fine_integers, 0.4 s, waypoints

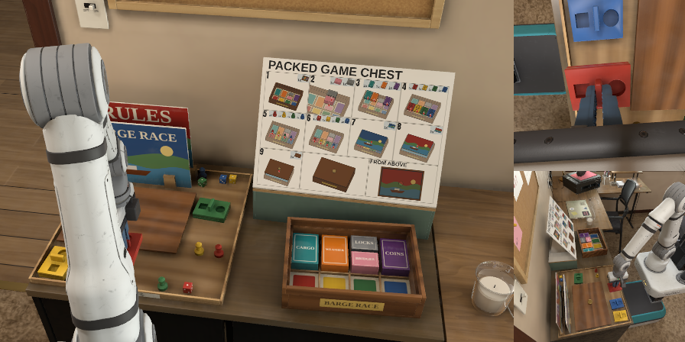R 404 127 110, 0 1 -100, 100 5 0, 7. Base. Camera -395 -282 1007, 76 12 -64, 15 -99 0
40450,12695,10970,-21634,-22695,-127,694,0,0,0

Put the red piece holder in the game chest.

40930,5101,15642,-21626,-22689,-77,13,0,6,0
